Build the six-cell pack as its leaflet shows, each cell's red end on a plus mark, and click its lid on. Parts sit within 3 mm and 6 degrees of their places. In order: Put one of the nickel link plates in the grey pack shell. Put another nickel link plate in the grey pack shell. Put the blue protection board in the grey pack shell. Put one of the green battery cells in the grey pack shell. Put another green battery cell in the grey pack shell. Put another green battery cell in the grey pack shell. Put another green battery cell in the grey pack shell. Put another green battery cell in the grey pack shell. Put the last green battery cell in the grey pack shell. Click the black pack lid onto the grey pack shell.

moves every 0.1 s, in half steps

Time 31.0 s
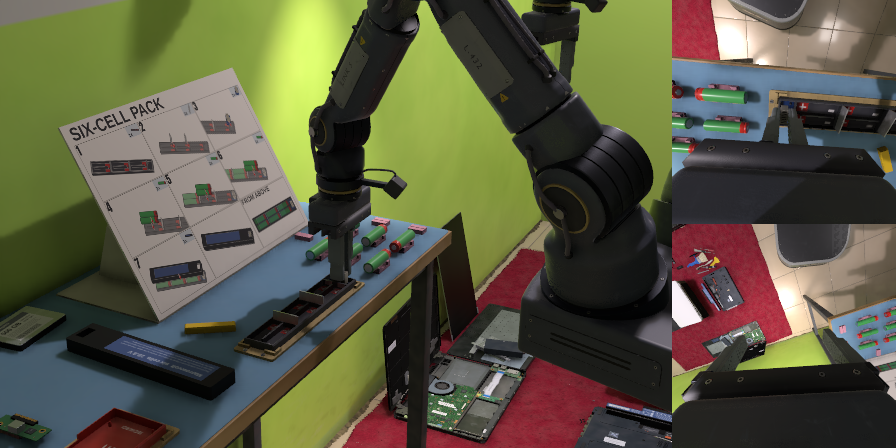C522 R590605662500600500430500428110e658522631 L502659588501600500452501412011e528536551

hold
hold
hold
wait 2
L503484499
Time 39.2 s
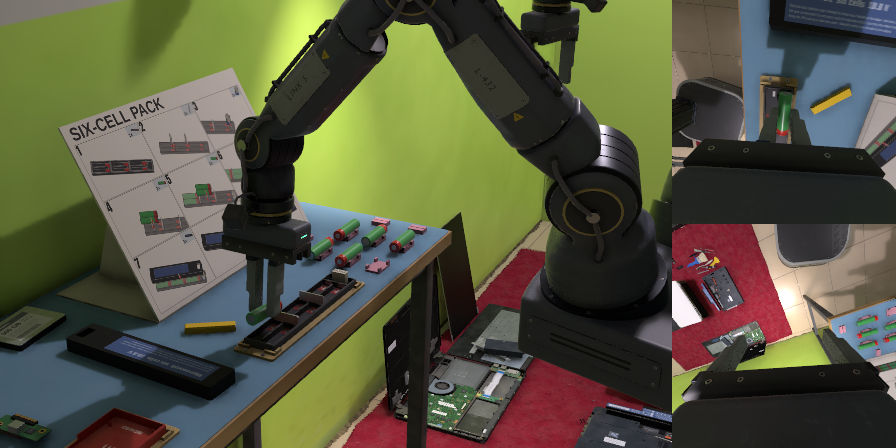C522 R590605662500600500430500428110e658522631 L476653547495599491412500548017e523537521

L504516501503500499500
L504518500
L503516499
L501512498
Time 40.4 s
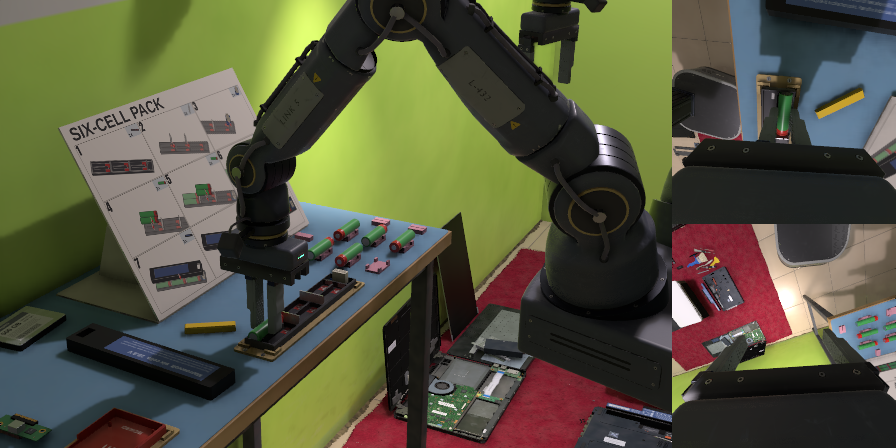C522 R590605662500600500430500428110e658522631 L477659547500600500412500548017e519541518

hold
hold
L502500501500500500510
L502500501500500500508
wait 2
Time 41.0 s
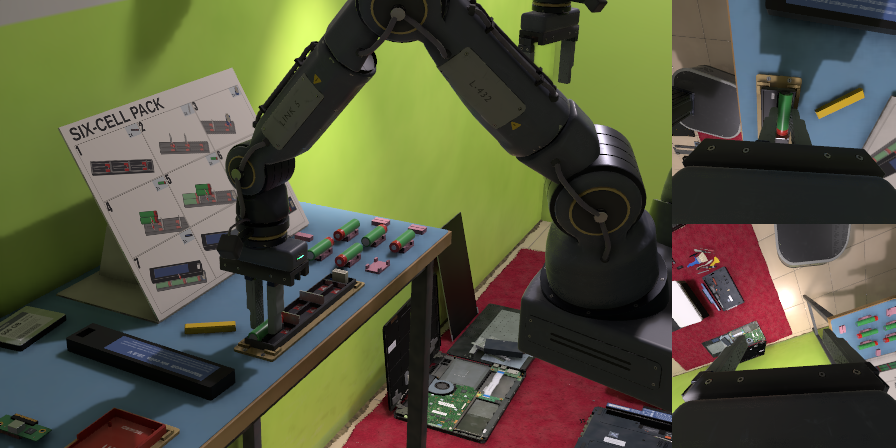C522 R590605662500600500430500428110e658522631 L477659548500600501412500548024e519541518

hold
hold
hold
hold
L502482501
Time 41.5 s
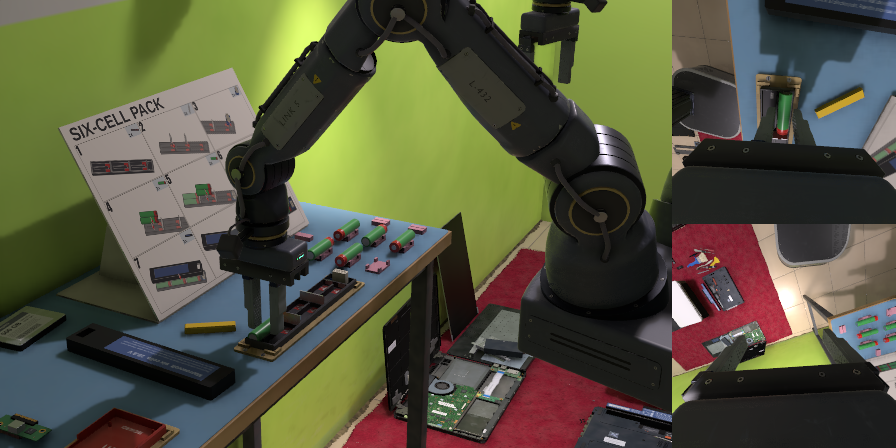C522 R590605662500600500430500428110e658522631 L477659548500600501412500548025e519541518

L505468504
L514466526
L525472554500500500509
L536484575
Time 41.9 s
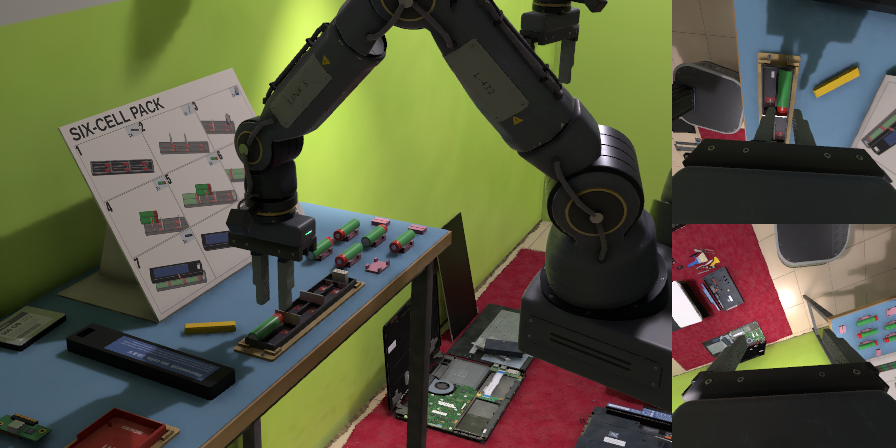C522 R590605662500600500430500428110e658522631 L480653556500600501412500548026e522538519

L542494588
L543498591
L544498593
L543498591
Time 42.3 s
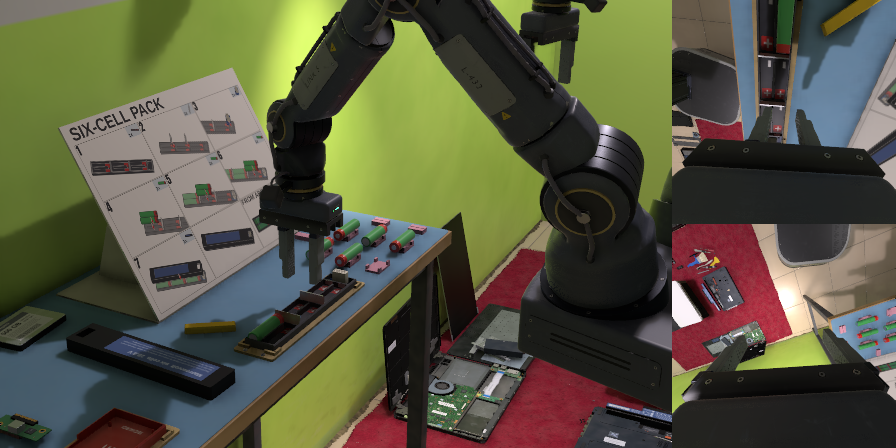C522 R590605662500600500430500428110e658522631 L490653575500600500412500548034e522538529

L543498591
L544498593
L543498591
L539498585
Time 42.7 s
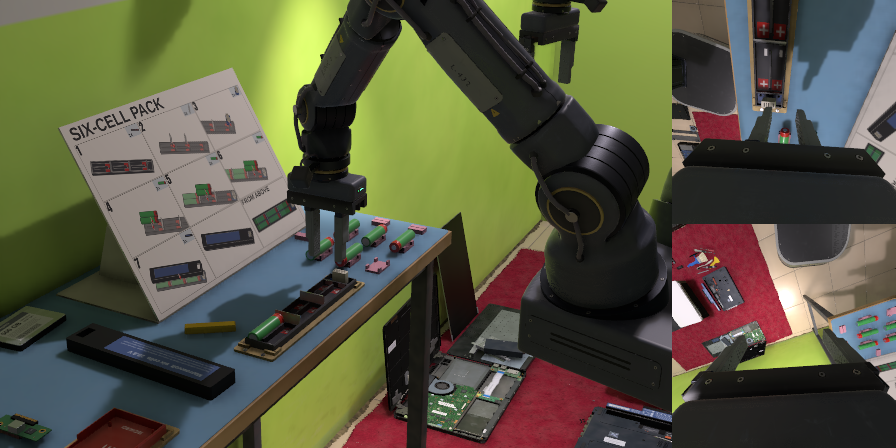C522 R590605662500600500430500428110e658522631 L499652595500600500412500548034e521539541

L538500580500500500500e496516552
L531500565
L527500555
L519500539
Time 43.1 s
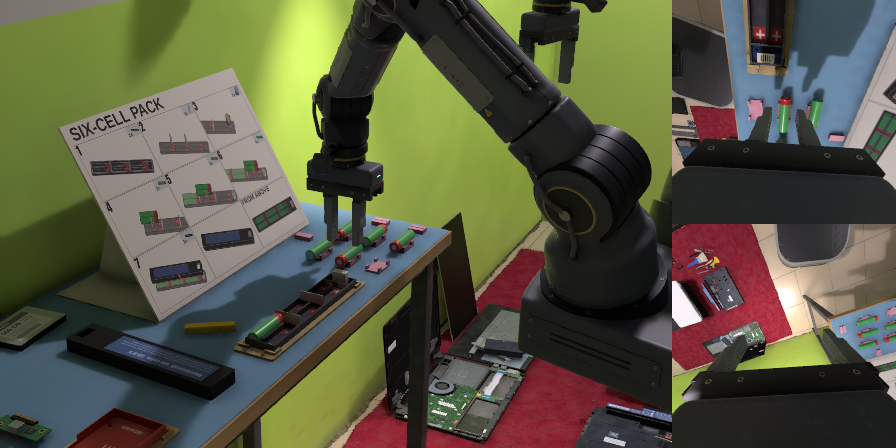C522 R590605662500600500430500428110e658522631 L505653609500600500412500548034e521542551

L515504527500498500500
L508506514
L502508505
hold
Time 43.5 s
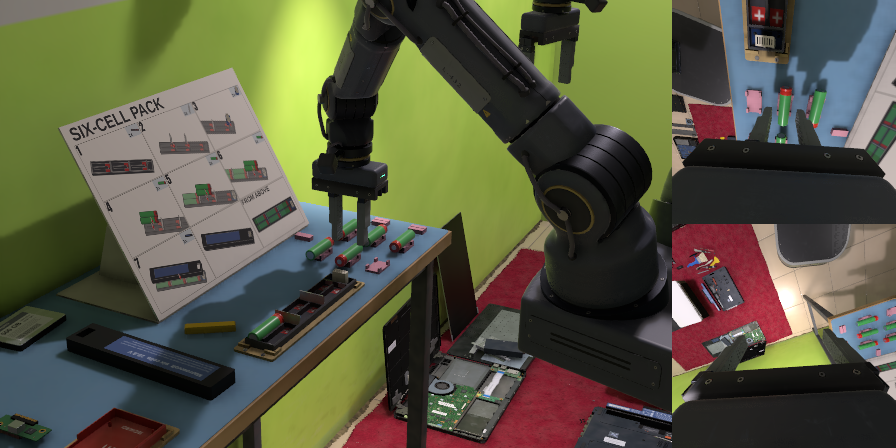C522 R590605662500600500430500428110e658522631 L506654612500600500412500547034e521544554

L501502498
L501502496
hold
hold
hold
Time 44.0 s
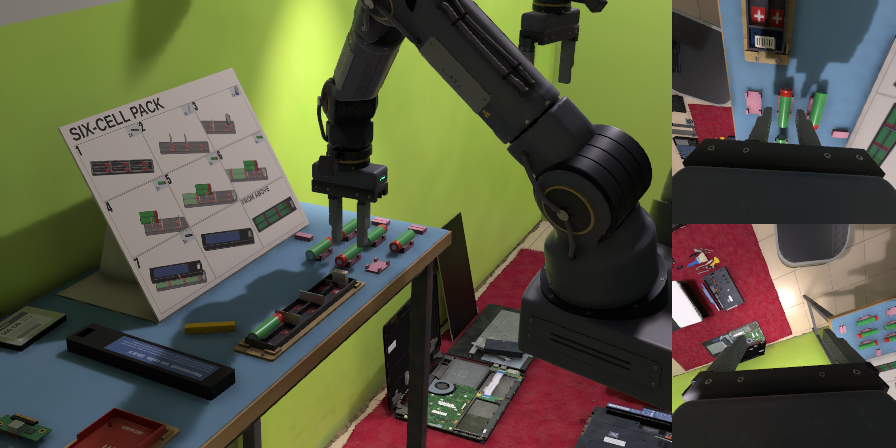C522 R590605662500600500430500428110e658522631 L506655611500600500412500547034e521544555

L501508498
L501518498
L501522498
L501520498
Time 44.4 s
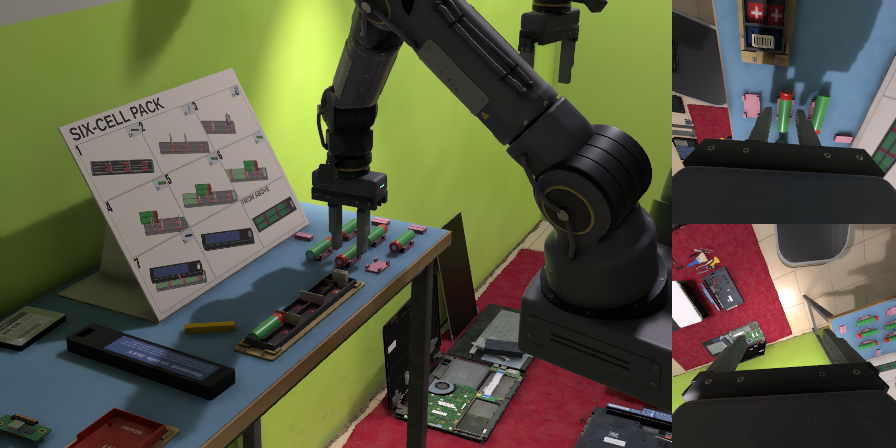C522 R590605662500600500430500428110e658522631 L506658611500600500412500547034e520545556

L501514496
L501506498
hold
hold
L503500499500502500466
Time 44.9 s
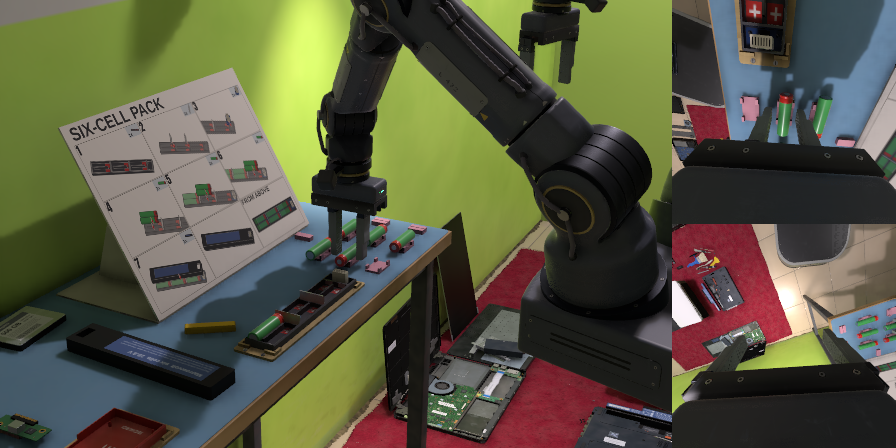C522 R590605662500600500430500428110e658522631 L506660611500600500412500547034e519546557

hold
hold
hold
hold
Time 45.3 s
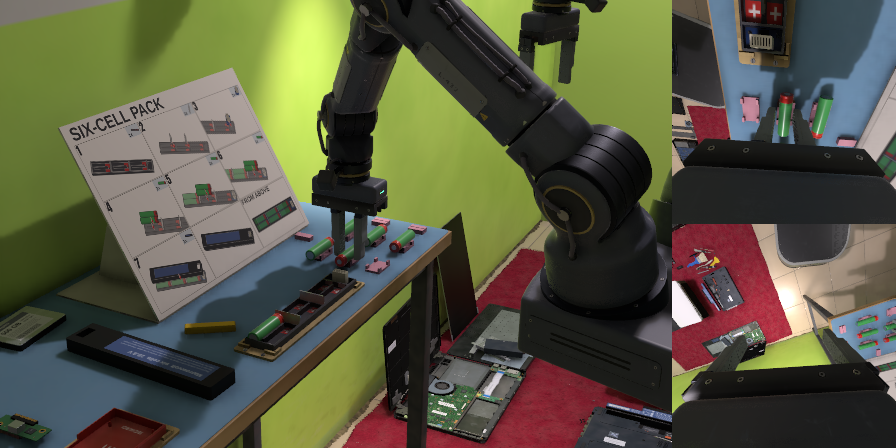C522 R590605662500600500430500428110e658522631 L506660611500600500412500548025e519546557

hold
hold
hold
L501482496
L502464490500498500500
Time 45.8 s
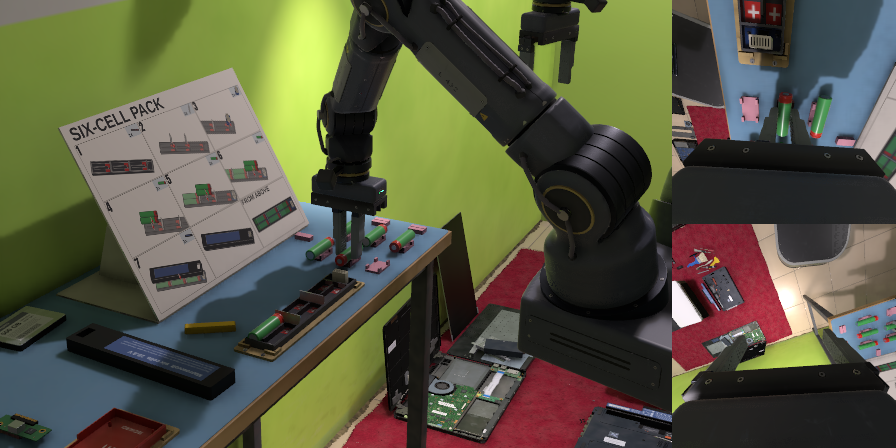C522 R590605662500600500430500428110e658522631 L506659611500600500412500548017e519546556

L493458474502496501500
L487466455501490498500
L484478445500468496500
L484488445500444496500
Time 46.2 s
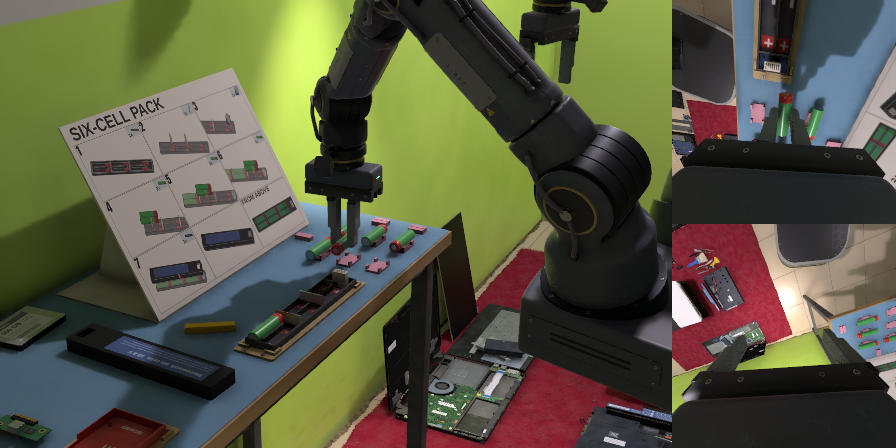C522 R590605662500600500430500428110e658522631 L503652603501600500407501537017e522540548

L485496448500430494500
L484496447501422492500
L485498448503420493500
L485498448505418493500
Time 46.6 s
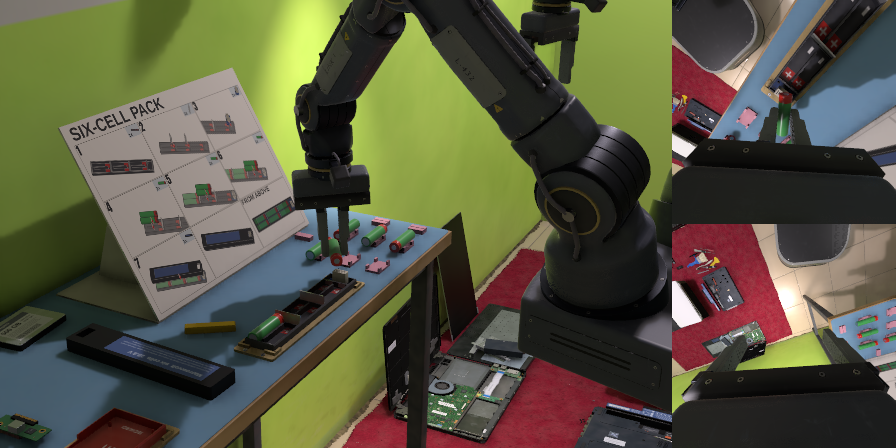C522 R590605662500600500430500428110e658522631 L500651593505600503401506490017e524537542

L485498448505420493500
L484498447506418496500
L483498449506418496500
L483498449508420496500
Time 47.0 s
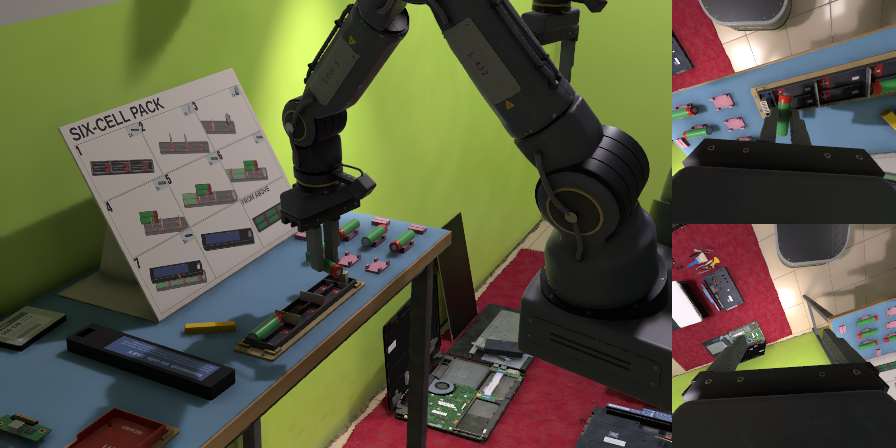C522 R590605662500600500430500428110e658522631 L497651582505599510425511435017e527534535

L481498448507420498500
L481498448506420500500
L481498448506420500500
L480498445507418503500
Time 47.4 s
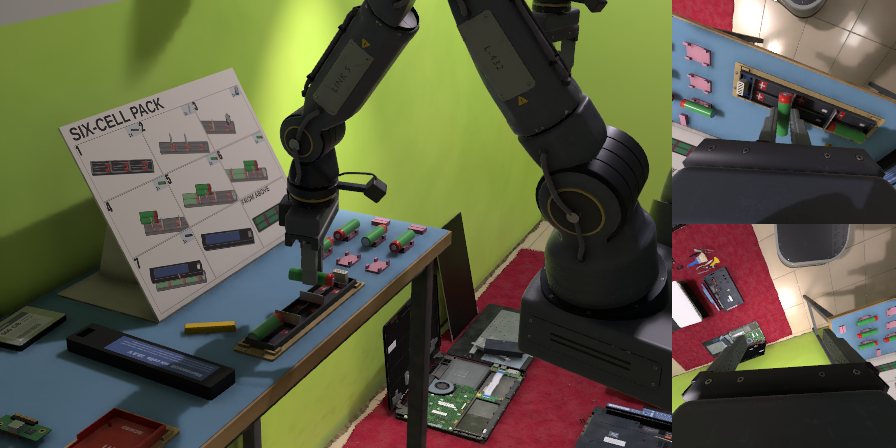C522 R590605662500600500430500428110e658522631 L492651570497598517482517403017e530531530

L480498445507418505500
L480498445507418505500
L480498445507418505500
L479498443504418506500
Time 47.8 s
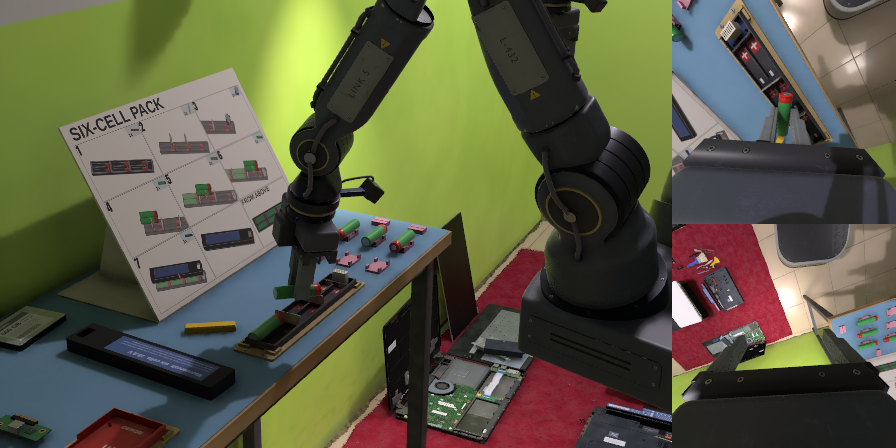C522 R590605662500600500430500428110e658522631 L487651560485597517533521408017e534528529

L479498443504420508500
L482498446502426507500
L483500453502440505500
L490502464500460504500
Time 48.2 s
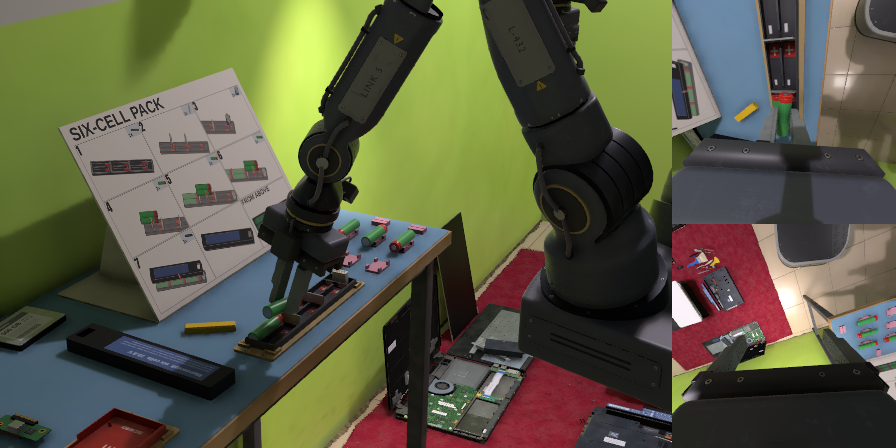C522 R590605662500600500430500428110e658522631 L482651547473596507579527444017e537527535

L495506479499480502500
L500506494
L501506498
hold
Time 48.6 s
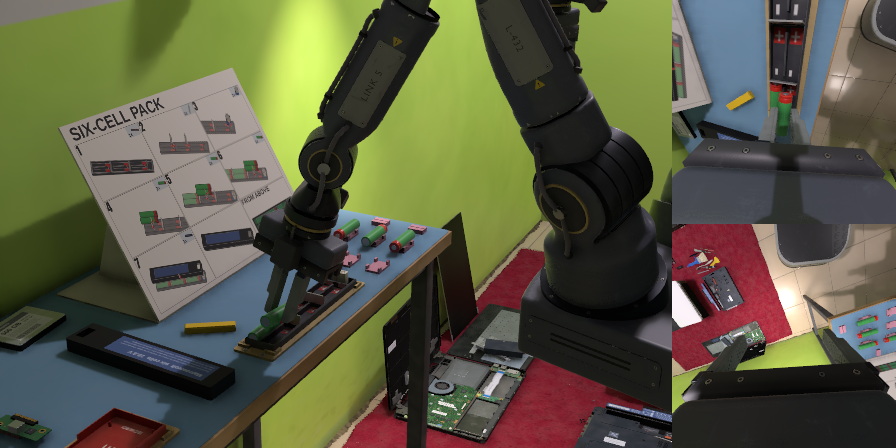C522 R590605662500600500430500428110e658522631 L482653545471596504583527451017e536528537

hold
L502500501
hold
hold
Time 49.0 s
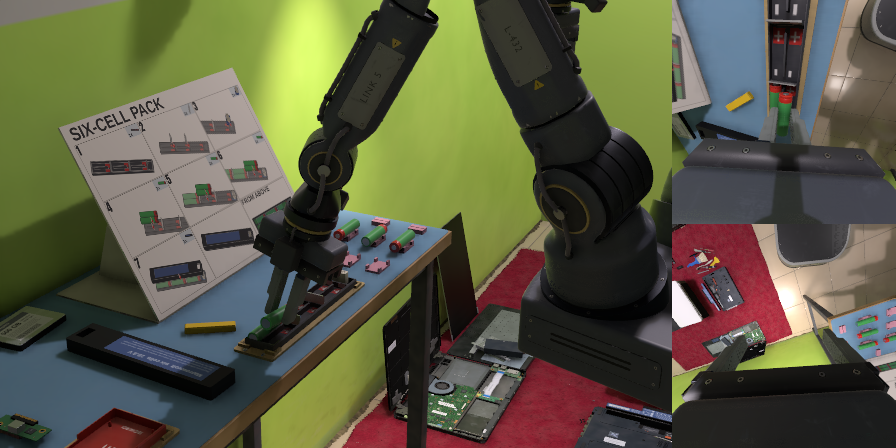C522 R590605662500600500430500428110e658522631 L482653545471596504583527451017e535528537

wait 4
L503498499
L504500500500498500500
L504506501
L502514501
L501516498
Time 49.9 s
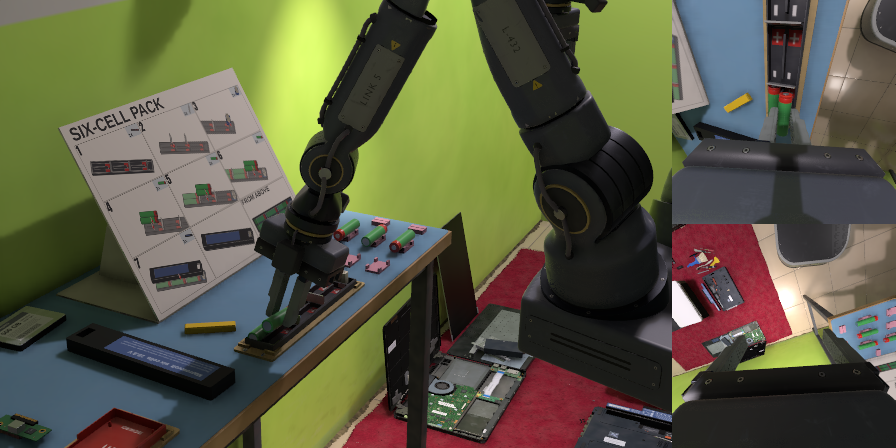C522 R590605662500600500430500428110e658522631 L482655545471596504583527452017e534529538

L501516498
L503512499
L502508501
L503502503
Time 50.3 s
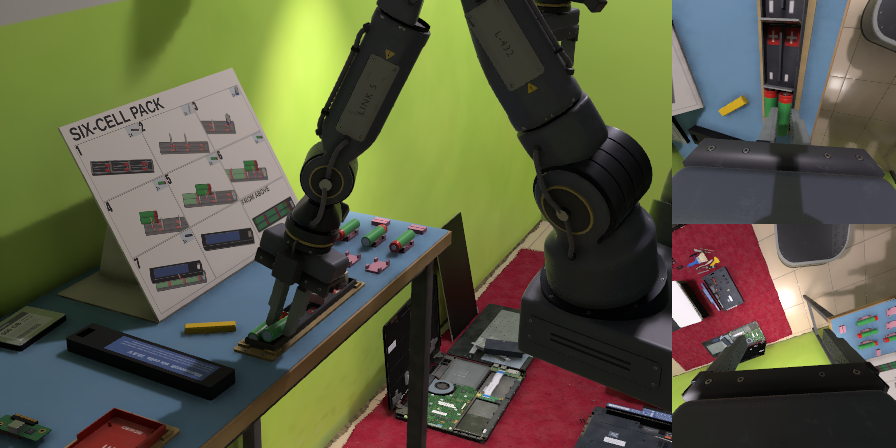C522 R590605662500600500430500428110e658522631 L482658545471596504583527452017e532531539

L503500503
hold
hold
L502498501501500503510
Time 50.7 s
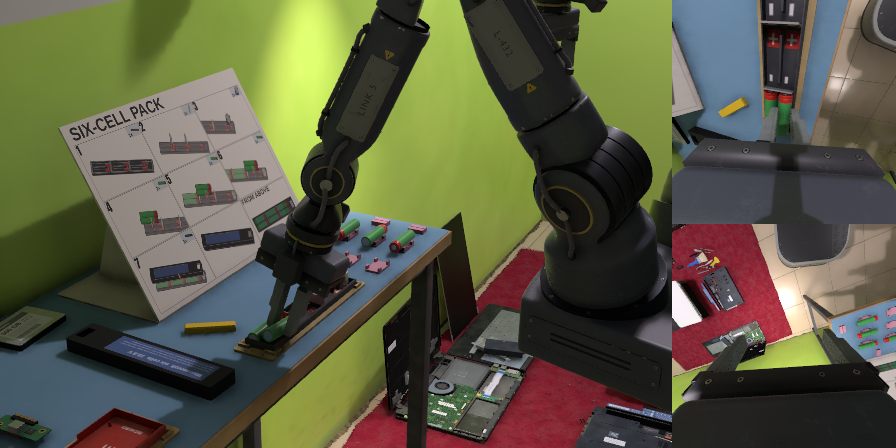C522 R590605662500600500430500428110e658522631 L482658545471596504583527452017e532531539

L502498501501500503508
L503498499500500500500
hold
hold
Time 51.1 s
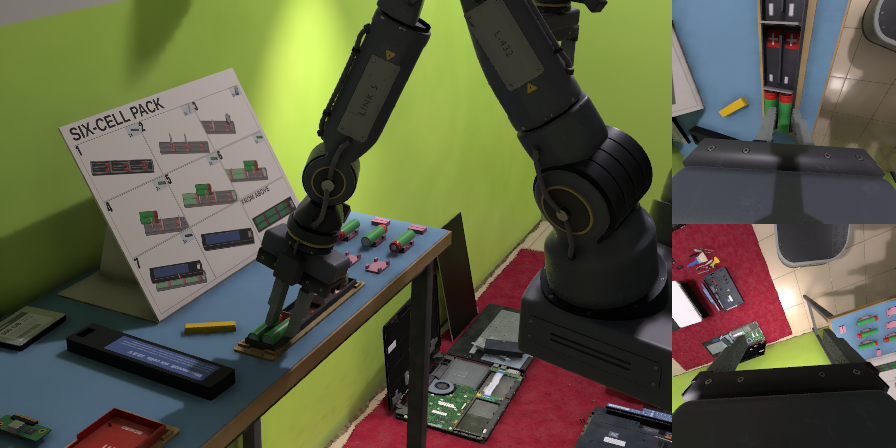C522 R590605662500600500430500428110e658522631 L482658545471596504583527452027e532531539

hold
hold
hold
L504484500
L508470507
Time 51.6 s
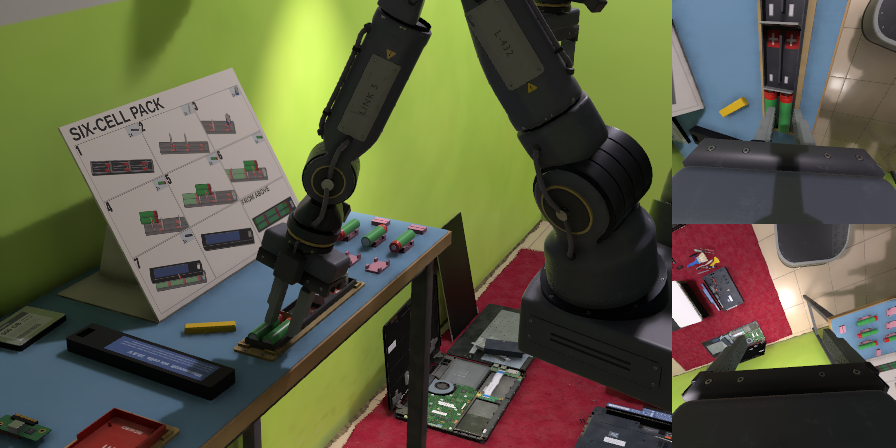C522 R590605662500600500430500428110e658522631 L482657545471596504583527452025e533530539

L511468534
L512478564499500497509
L514488588498500493500
L515496597499500491500
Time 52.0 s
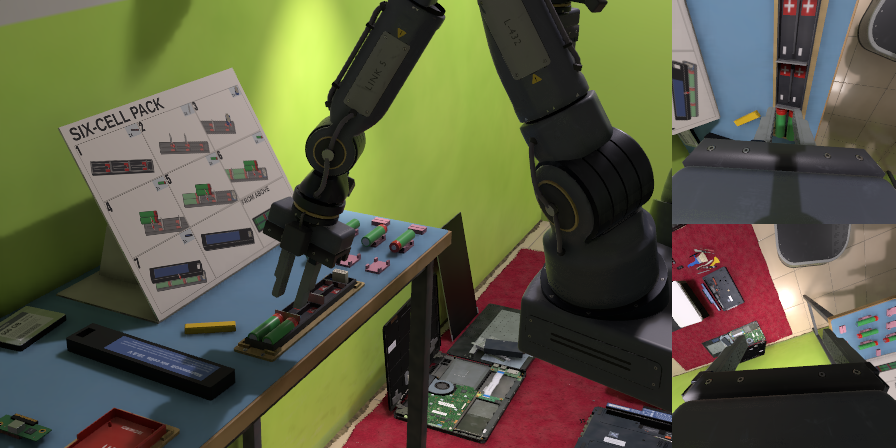C522 R590605662500600500430500428110e658522631 L485652558473596504584525452027e539528548

L515500602500500489500
L517500604499500487500e511516562
L517500604499500487500
L517498604500500489500
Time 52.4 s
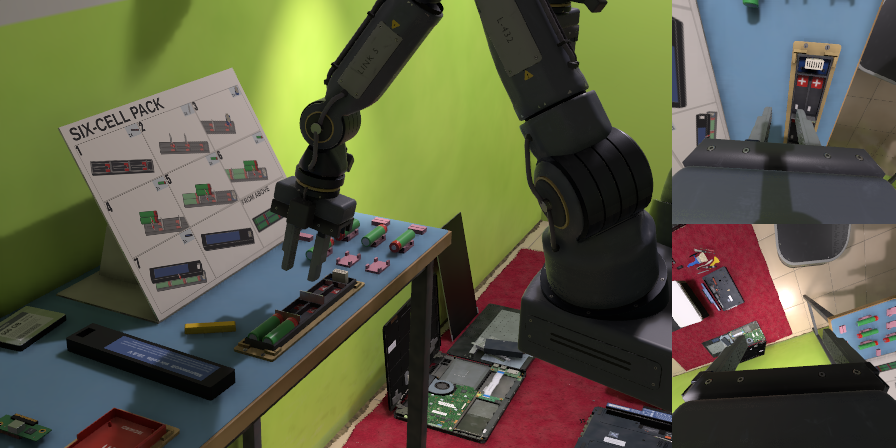C522 R590605662500600500430500428110e658522631 L488652580482598502586517452034e542531562

L517498603500500489500
L518500601500500487500
L517500598499500487500
L515500587498500489500
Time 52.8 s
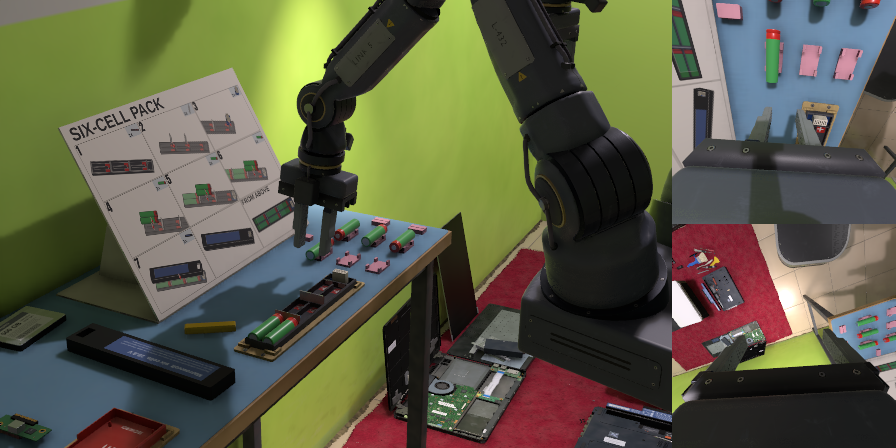C522 R590605662500600500430500428110e658522631 L492652602491600501587508452034e544537574

L513498575500498489500
L512498564500500487500
L508502546502500490500
L505506527500500494500
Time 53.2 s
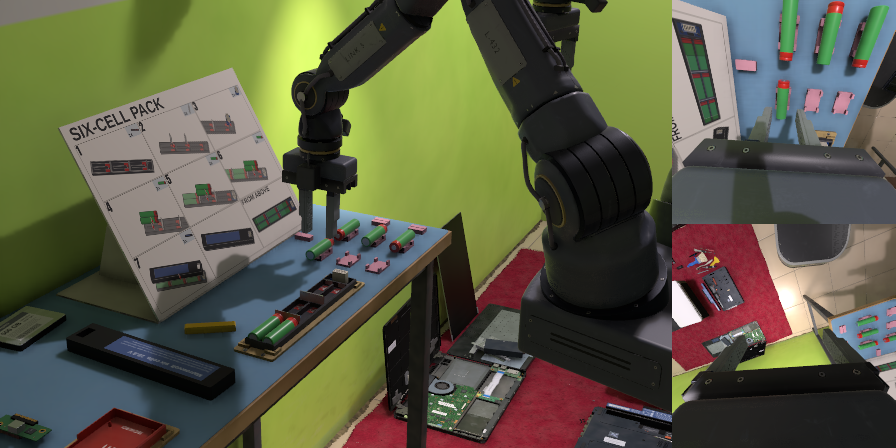C522 R590605662500600500430500428110e658522631 L494653616499600500588501452034e543543581

L503508514
L500506504
L501504498
L501502498
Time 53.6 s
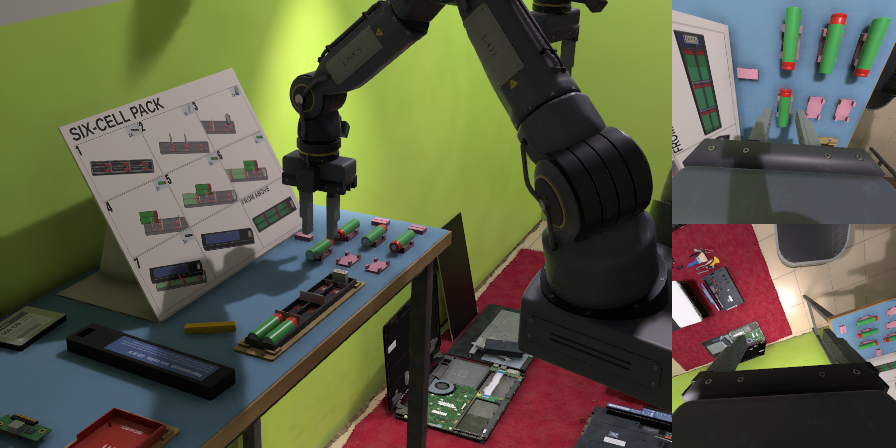C522 R590605662500600500430500428110e658522631 L494654618500600500588500452034e542545582

L501502498
hold
hold
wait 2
L501510498
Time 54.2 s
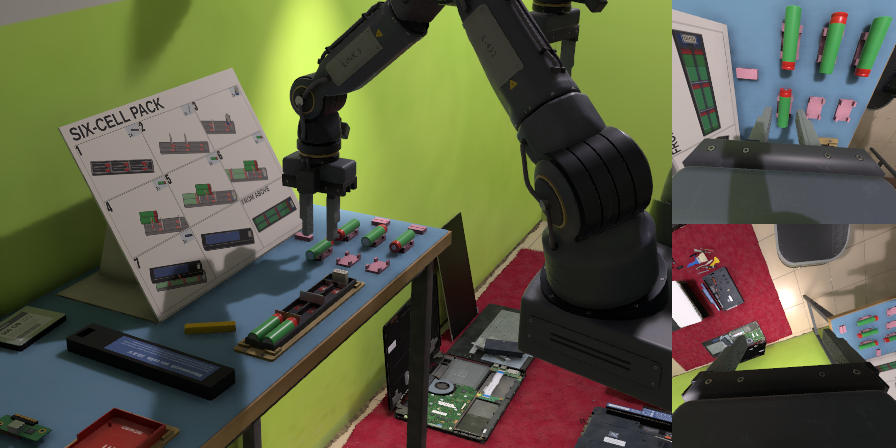C522 R590605662500600500430500428110e658522631 L494655618500600500588500452034e542545583

L501520498
L501522498
L501518498
L501514498
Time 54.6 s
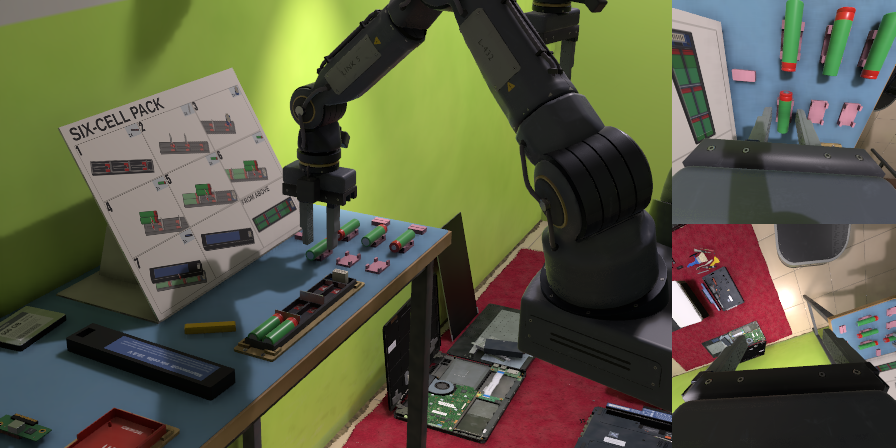C522 R590605662500600500430500428110e658522631 L494659618500600500588500452034e541547584

hold
L501500498
L501498498500500500466
hold
hold
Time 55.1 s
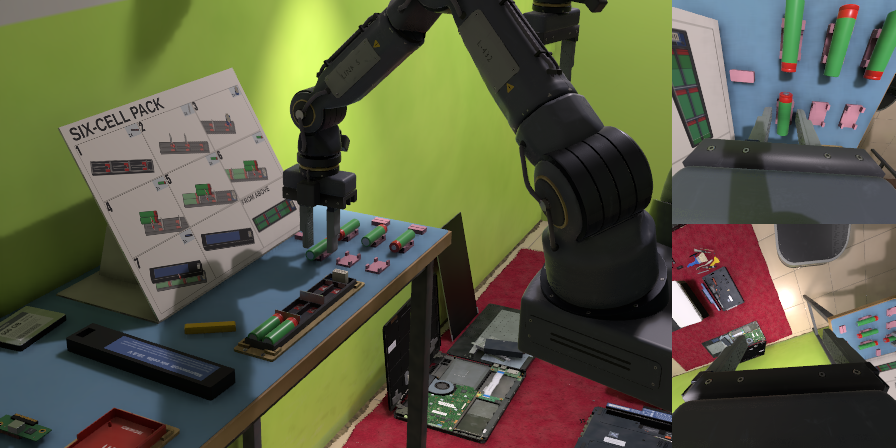C522 R590605662500600500430500428110e658522631 L494660618500600500588500452033e541548584

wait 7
L499500497
hold
hold
L500482496
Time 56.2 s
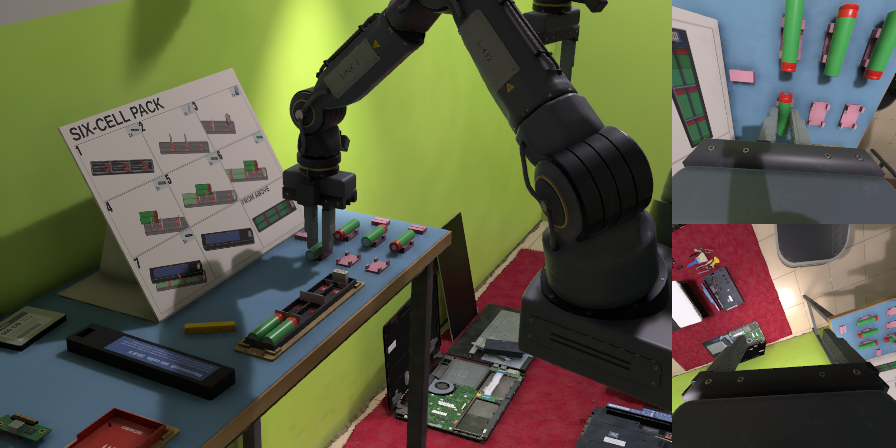C522 R590605662500600500430500428110e658522631 L494660618501600500588499452017e541548584

L498464489
L495456462
L492462431
L488476406499500502500
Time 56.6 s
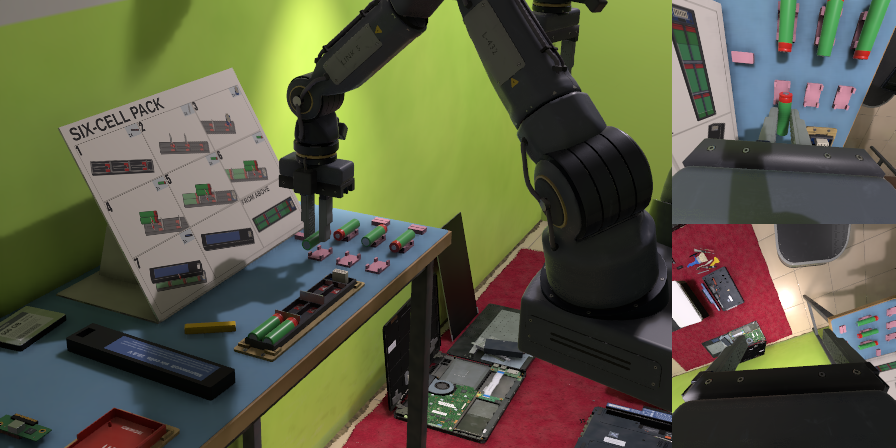C522 R590605662500600500430500428110e658522631 L493652610500600500588500452017e542541578

L485490392497500501500
L484498387496500500500
L486500390495500502500
L486500390495500502500
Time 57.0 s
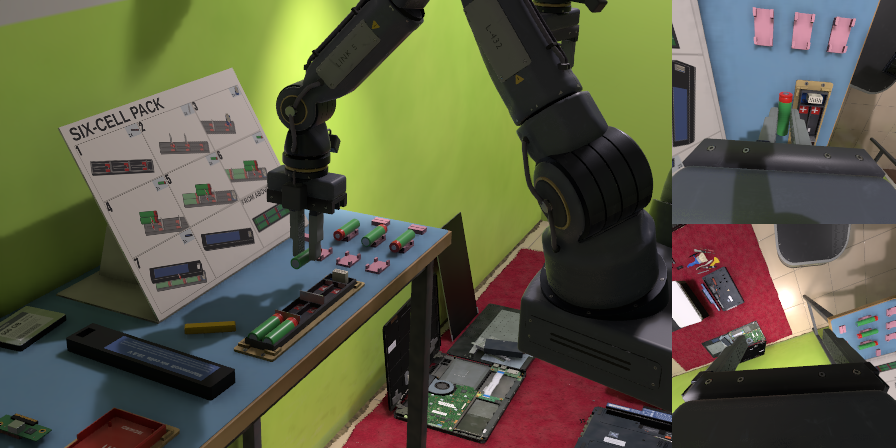C522 R590605662500600500430500428110e658522631 L489651587499600498588500452017e539535567

L485498396495500502500
L487498414
L491498428497500503500
L494500447
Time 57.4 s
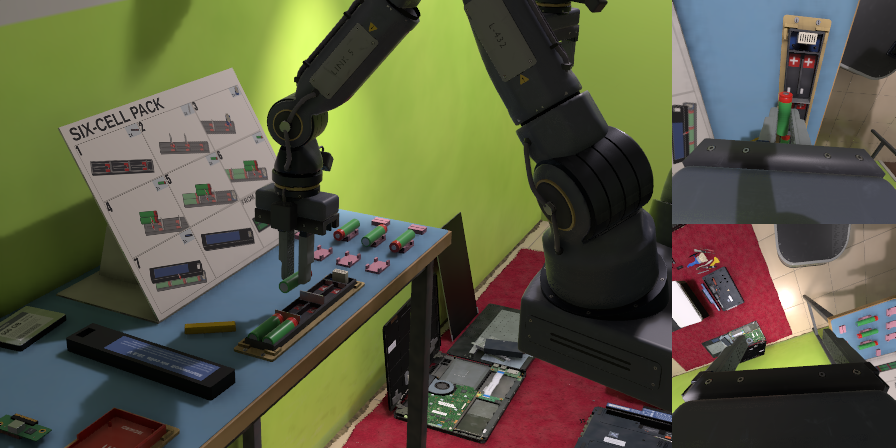C522 R590605662500600500430500428110e658522631 L486651568497600495588500452017e537533558

L496502464497500501500
L497506480
L501506492
L503504499
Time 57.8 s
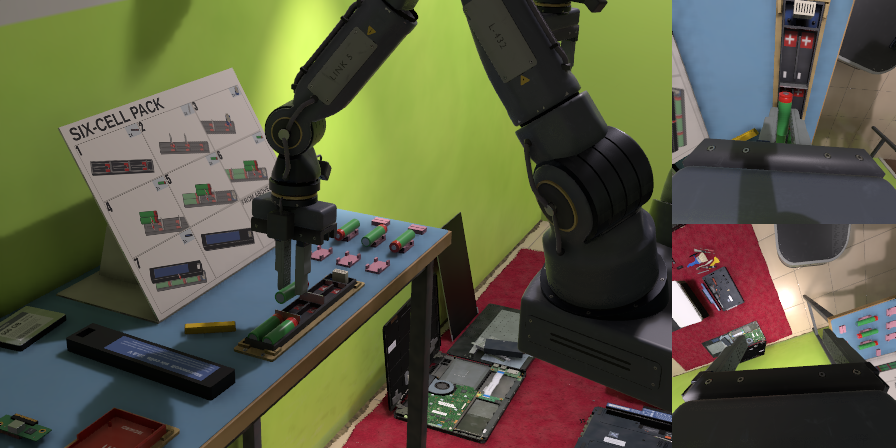C522 R590605662500600500430500428110e658522631 L485653563497600494588500452017e535533557

L502502501
hold
L501500498
hold
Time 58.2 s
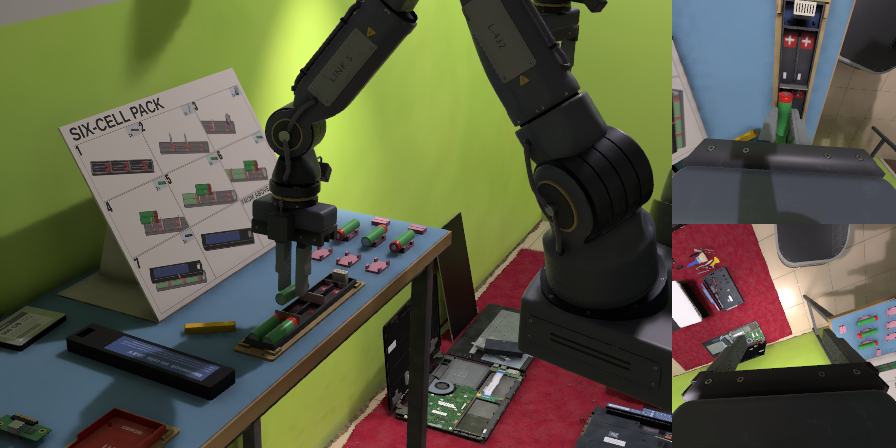C522 R590605662500600500430500428110e658522631 L485653563497600494588500452017e535533557

hold
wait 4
L502506501
L504512501497500501500
L502512501
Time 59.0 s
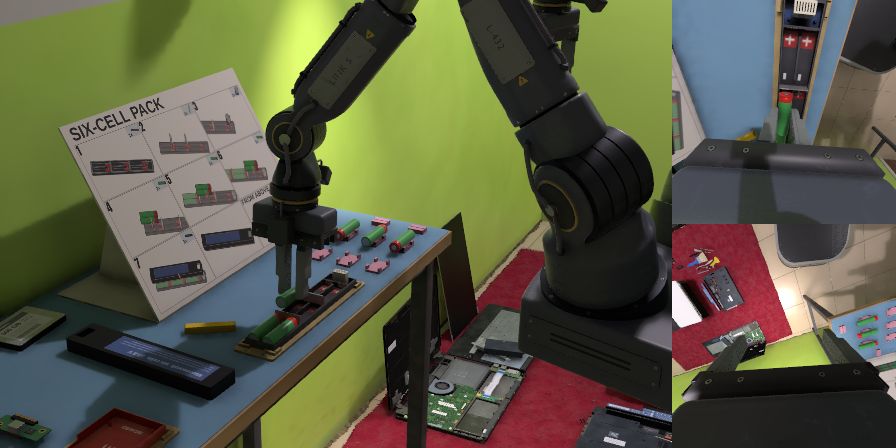C522 R590605662500600500430500428110e658522631 L486655563496600494588500452017e535534558

L502510501500500500500
L501508496
L500510496
L499508497
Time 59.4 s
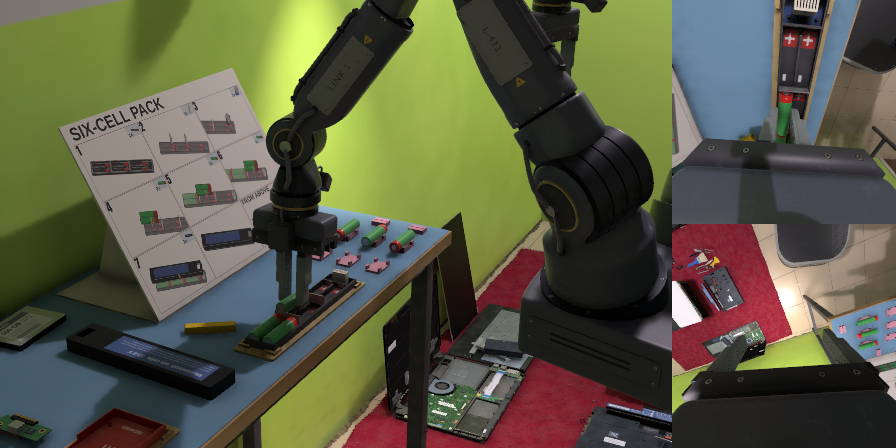C522 R590605662500600500430500428110e658522631 L486657563497600493588500452017e533535559

L500506500
L504502501
L506500502
L504502501503500499500
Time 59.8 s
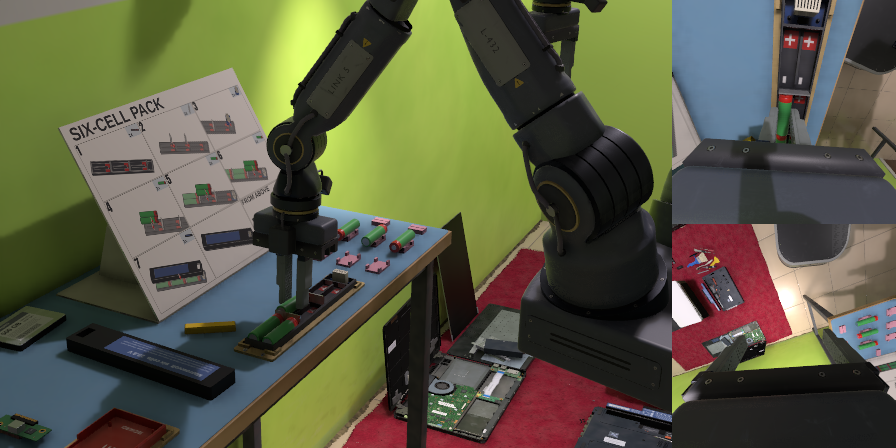C522 R590605662500600500430500428110e658522631 L486658564496600493588500452017e533536559

L502502501508500496500
L500502500510500495500
L501502498508500496500
hold
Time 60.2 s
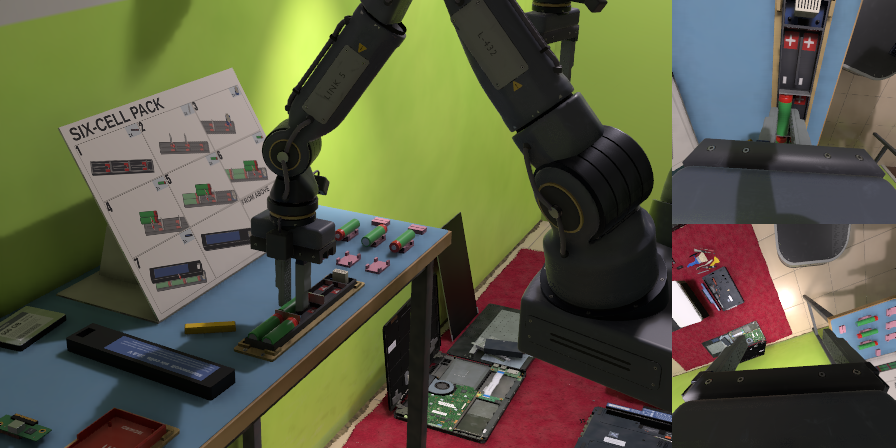C522 R590605662500600500430500428110e658522631 L486659564499600499588500452017e530536555

hold
hold
L501498498502500501510
L501500498502500501508
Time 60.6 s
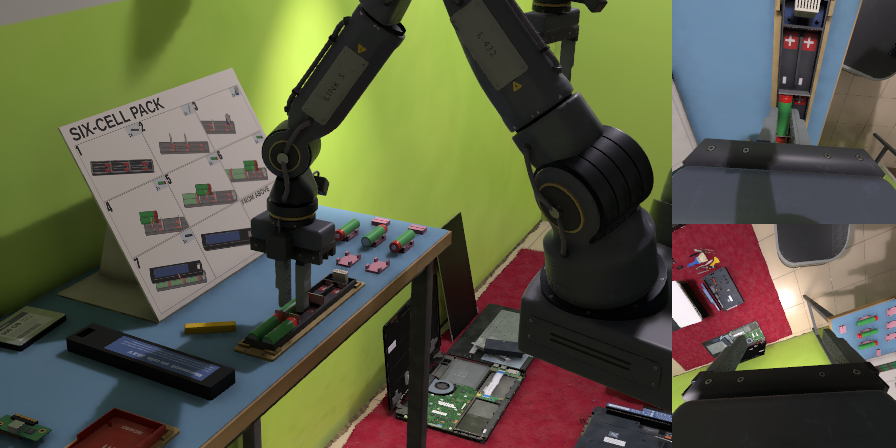C522 R590605662500600500430500428110e658522631 L486659563499600499588500452017e530536555

hold
hold
hold
hold
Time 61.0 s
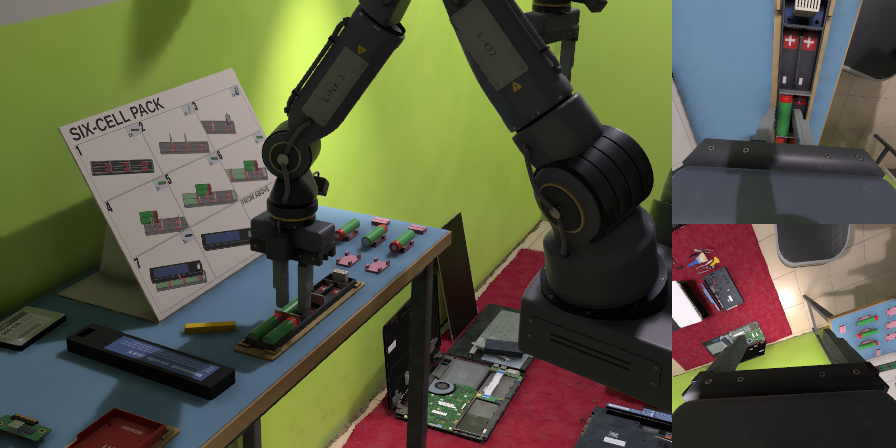C522 R590605662500600500430500428110e658522631 L486659563499600500588501452025e530536555

hold
hold
L502482501
L506466507
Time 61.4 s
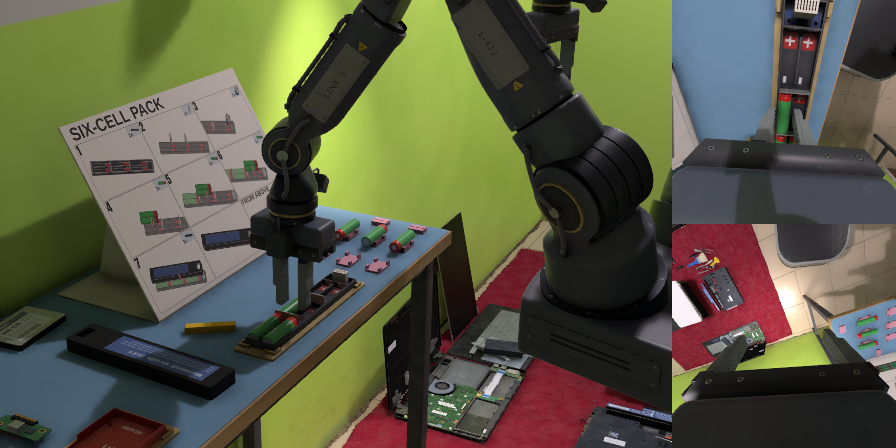C522 R590605662500600500430500428110e658522631 L486657564499600500588501452025e530535554

L521464529
L539474555499500497509
L553484575
L558494584500500500500
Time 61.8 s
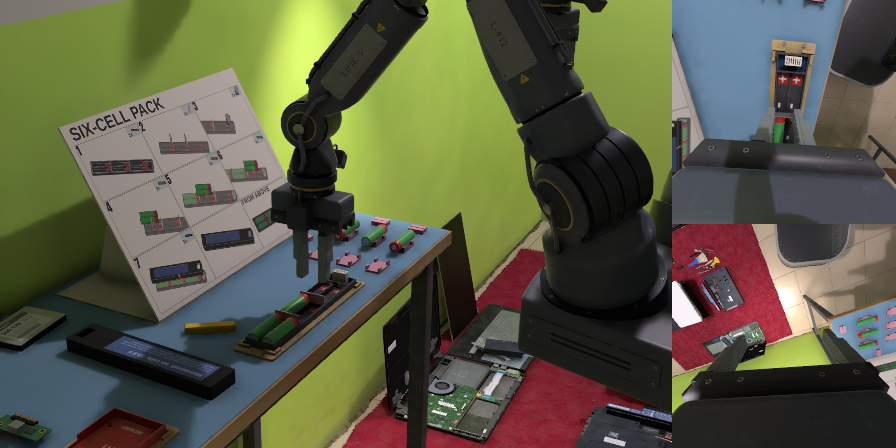C522 R590605662500600500430500428110e658522631 L494652576500600499588500452025e538532558

L563498590
L563500590
L563500590
L560500586
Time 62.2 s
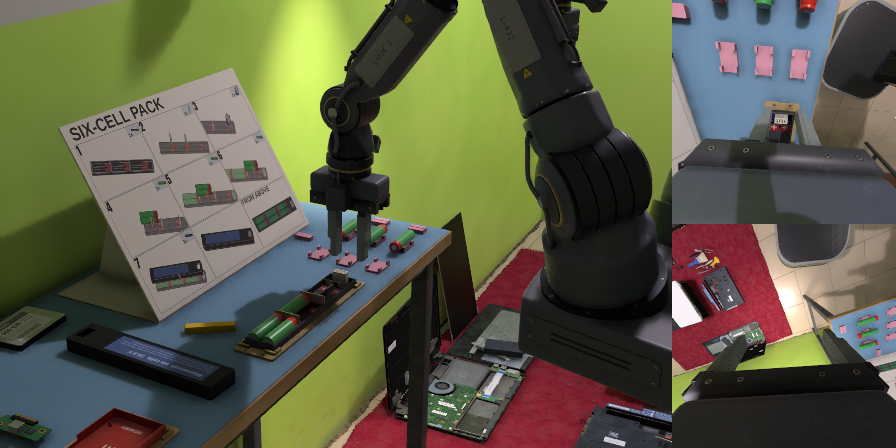C522 R590605662500600500430500428110e658522631 L507652595500600499588500452034e547532568

L560498586
L558498586
L558498584
L554500578
